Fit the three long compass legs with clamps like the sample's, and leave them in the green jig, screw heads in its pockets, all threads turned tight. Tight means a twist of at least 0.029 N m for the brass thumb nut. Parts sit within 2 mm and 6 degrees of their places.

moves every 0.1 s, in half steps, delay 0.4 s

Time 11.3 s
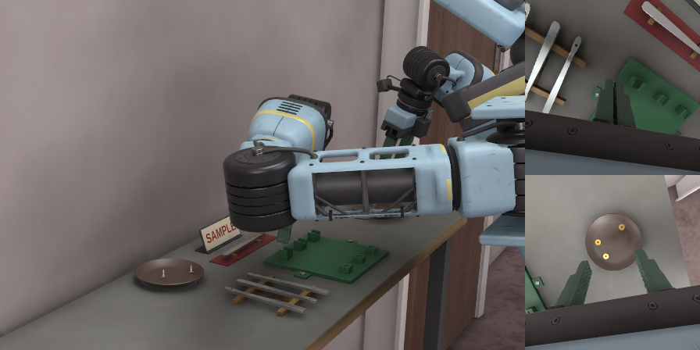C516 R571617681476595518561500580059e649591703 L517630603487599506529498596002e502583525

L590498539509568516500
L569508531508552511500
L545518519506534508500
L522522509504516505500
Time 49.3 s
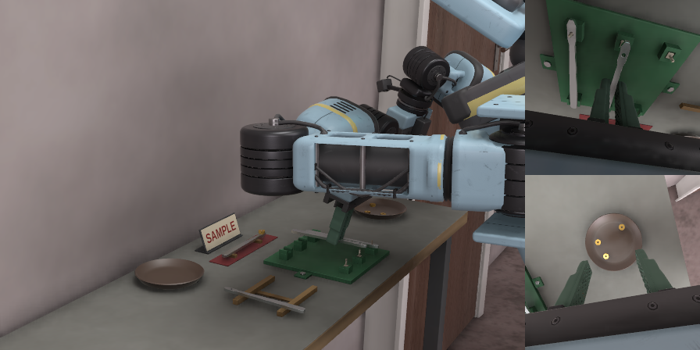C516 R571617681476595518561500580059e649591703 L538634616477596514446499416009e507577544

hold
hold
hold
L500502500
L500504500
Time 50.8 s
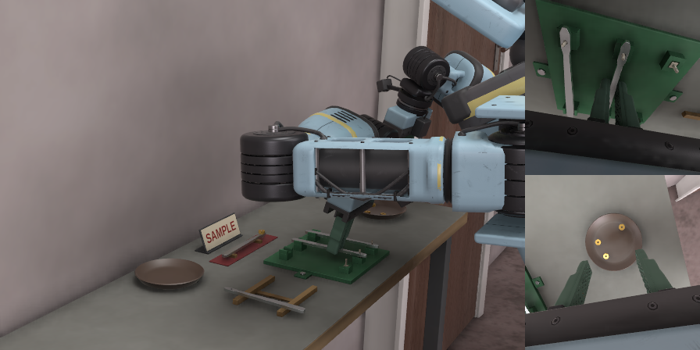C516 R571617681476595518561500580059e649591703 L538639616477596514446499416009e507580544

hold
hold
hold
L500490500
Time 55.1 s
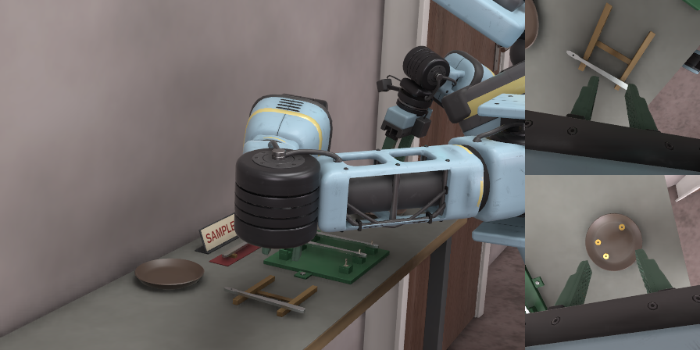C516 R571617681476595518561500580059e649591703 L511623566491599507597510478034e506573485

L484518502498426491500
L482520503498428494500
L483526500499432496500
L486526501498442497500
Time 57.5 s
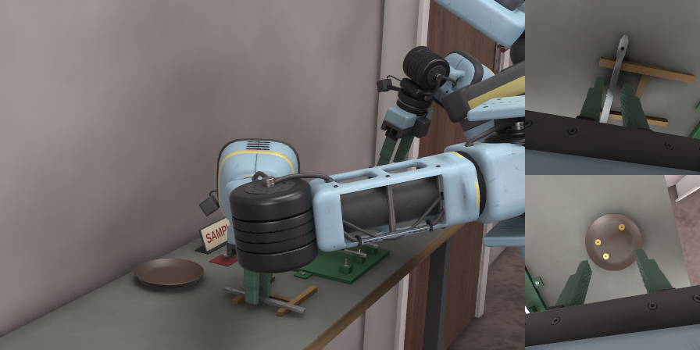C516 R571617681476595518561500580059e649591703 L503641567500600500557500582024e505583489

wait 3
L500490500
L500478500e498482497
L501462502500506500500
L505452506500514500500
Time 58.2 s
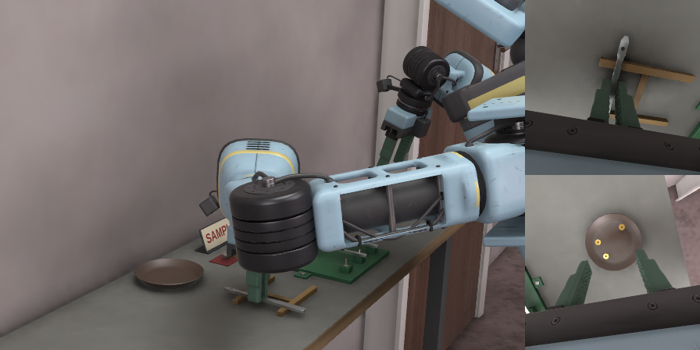C516 R571617681476595518561500580059e649591703 L503641567500600500557500582009e505583489

L511460514500534500500
L515478524500552500500
L518494527500560500500
L518498527500562500500
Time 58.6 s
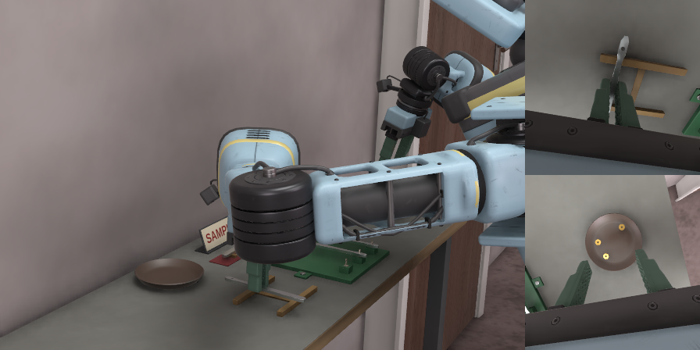C516 R571617681476595518561500580059e649591703 L504636567500600500560500580009e505580489

L519500525500562500500
L519500525500562500500
L518500527500562500500e495494529
L518500527500564500500
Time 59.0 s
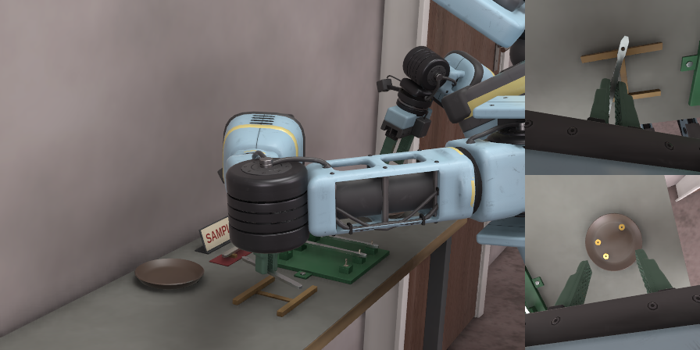C516 R571617681476595518561500580059e649591703 L507631572500600500585500552009e504578493

L518498527500562500500
L521498527500562500500
L521498527500562500500
L518500527500562500500
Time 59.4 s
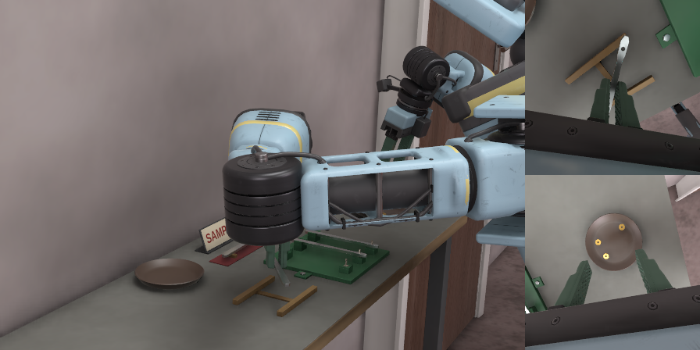C516 R571617681476595518561500580059e649591703 L511631578500600500600500507009e502578499

L518500527500562500500
L518500527500562500500e497492530
L518498527500562500500
L519498525499564498500
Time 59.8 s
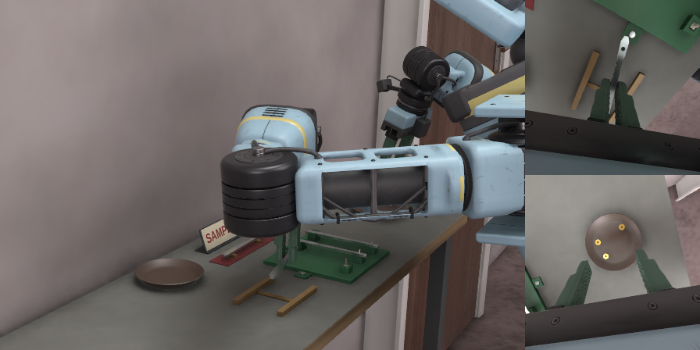C516 R571617681476595518561500580059e649591703 L516631583500600500592500461009e501578506

L519500525499562498500
L519500525500562500500
L519498525500562500500
L518498527500562500500
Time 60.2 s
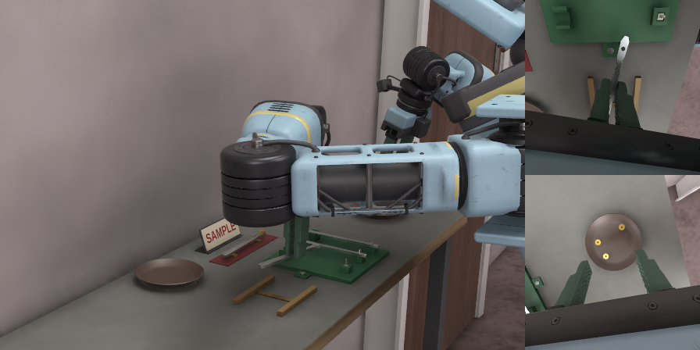C516 R571617681476595518561500579059e649591703 L520631589500600500564500423009e501577512

L518500527500562500500
L519500525500562500500
L519500525500562500500e503492530
L518500527500562500500
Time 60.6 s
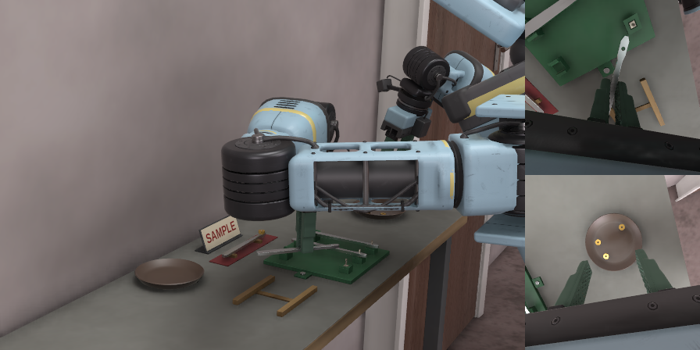C516 R571617681476595518561500580059e649591703 L524631595500600499522499403009e501577519

L518504527500560500500
L517510522500556500500
L511516514500536500500
L504516505
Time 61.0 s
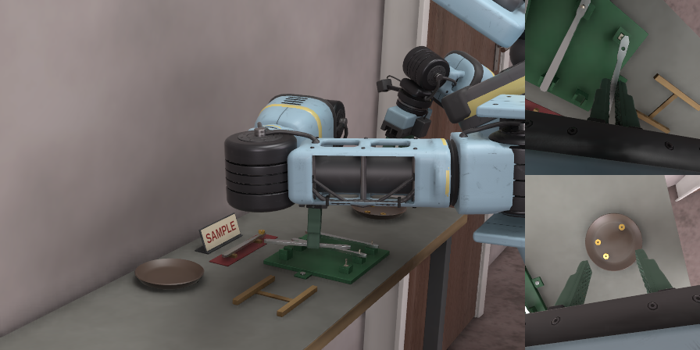C516 R571617681476595518561500580059e649591703 L528631600500600499476499403009e502577526

L500510500
hold
hold
L500504500
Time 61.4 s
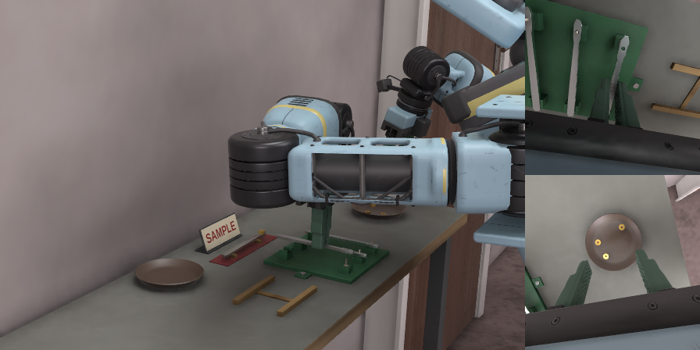C516 R571617681476595518561500580059e649591703 L531633604500600499446499416009e503577531

L502506499
hold
hold
L500500500
hold
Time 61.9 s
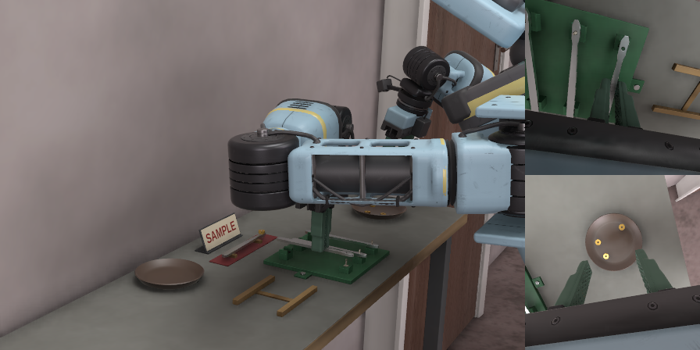C516 R571617681476595518561501580059e649591703 L531634604500600499446499416009e503578531

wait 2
L500502500
L500504500
L500508500
L500510500
L500512500
L500514500
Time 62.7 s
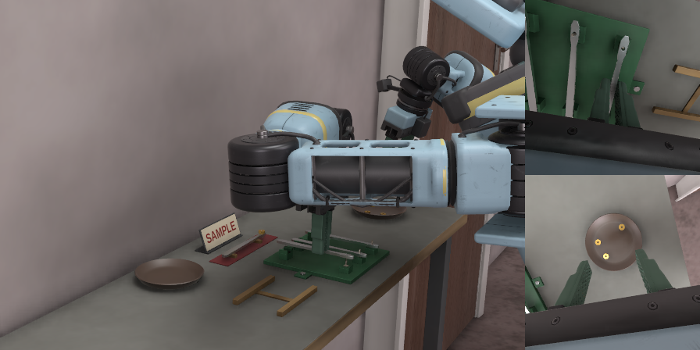C516 R571617681476595518561500580059e649591703 L531635604500600499446499416009e503579531

L500514500
hold
hold
hold
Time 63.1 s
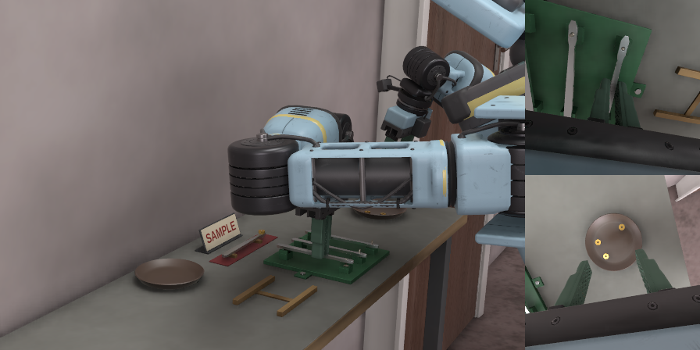C516 R571617681476595518561500580059e649591703 L531637604500600499446499416009e503580531

L499502498500500500515
hold
L500502500
hold
hold
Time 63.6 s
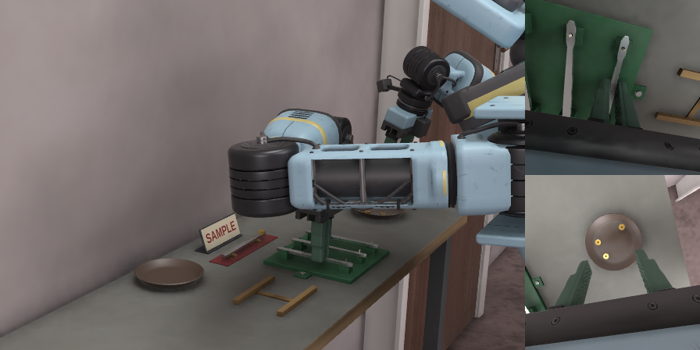C516 R571617681476595518561500580059e649591703 L531639604500600499446499416009e503581531

hold
R499502498502486496497 L500490500
R499506498506472491500 L500478500
R499512498508452487496 L499460498
R498518497510434483491 L494448489
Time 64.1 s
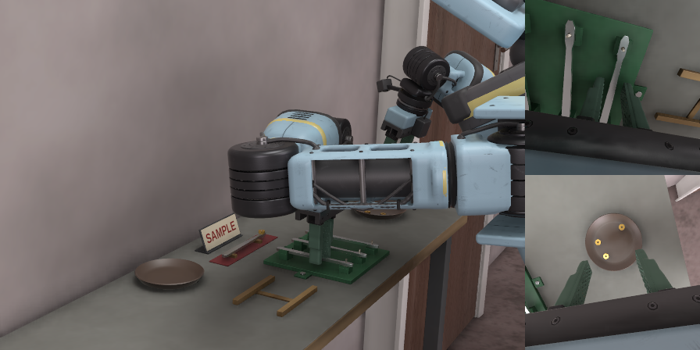C516 R571617681476595518561500580059e649591703 L531639604500600499446499416024e503581531

R498518494508426481500 L483450461504500505500
R498518494508426481495 L467458427504500509500
R495516494508424481500 L458464409504500512500e491472399
R495516494507422482494 L456468405505500514500e498474388
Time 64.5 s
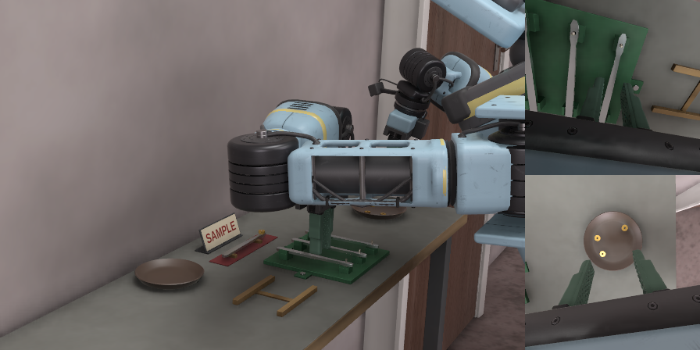C516 R570619681479596516537493593047e648591703 L531633604500600499446499416024e503579531

R496518495505422484500 L456470405505500514500e507480387
R498518497504422485495 L455470404505500514500e517482384
R498518497502422486500 L455470404505500514500
R496518495500422487495 L456470405504500512500
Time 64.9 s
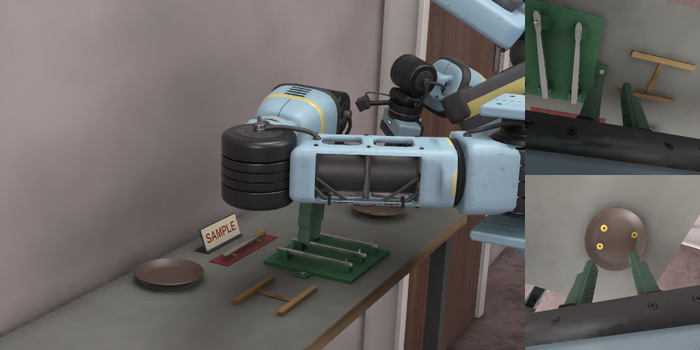C516 R569622679485598512480486597037e645591703 L523624588493600503446499416024e501573516

R496520495500422487500 L459470406504500512500
R496520495500422490494 L459472410504500512500
R496522495497420490500 L467478430503500510500
R498524497497422490497 L478484454502500506500
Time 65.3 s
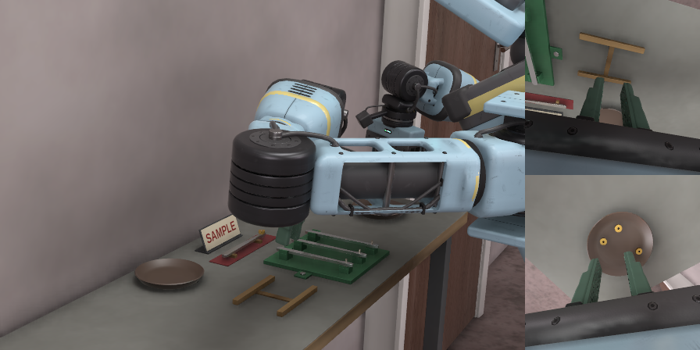C516 R569626679491599507428489569026e643591703 L513617567483598508446497416024e504569490

R498532497497434492500 L489492478501500504500
R499536498496450495500
R500532500498472497500
R500522500
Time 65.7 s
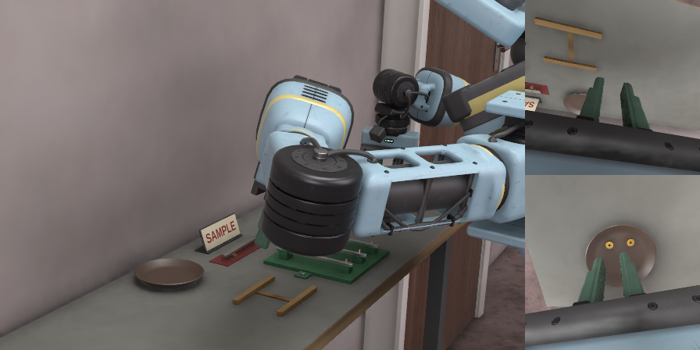C516 R568631677497600502401497517017e641592702 L505612550475596511446496416024e514569468

hold
R500502500
hold
hold
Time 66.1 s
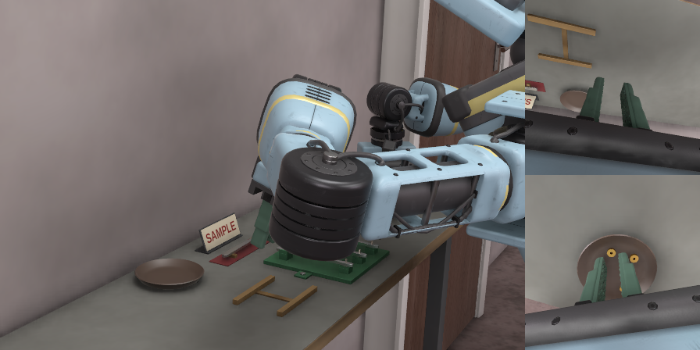C516 R568638677500600500401500486017e640594702 L504611549474596512446495416024e516569465

R498510501500490500500
R498518501501482502500
R500518500501486502500
R500514500
R500508500
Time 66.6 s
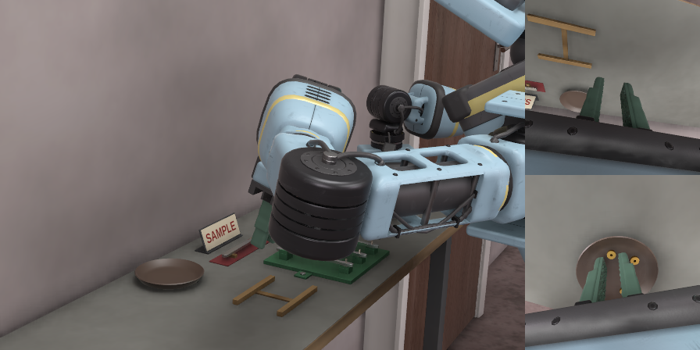C516 R568639677500600500401500485017e640595701 L504611549474596511446495416024e516569465

hold
R500502500
hold
R500502500500500500482
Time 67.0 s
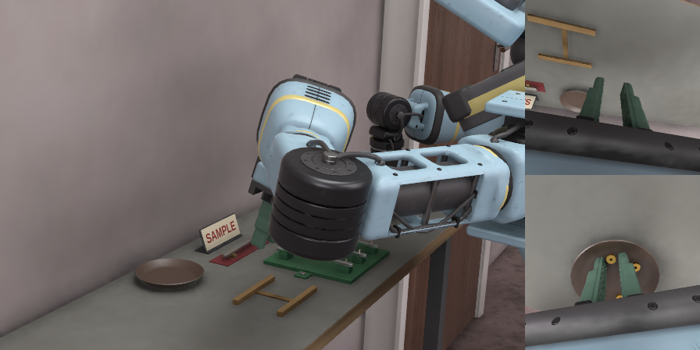C516 R568642677500600500403500477017e641596701 L504611549474596511446495416024e516569465

hold
hold
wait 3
R500492500
R500480500
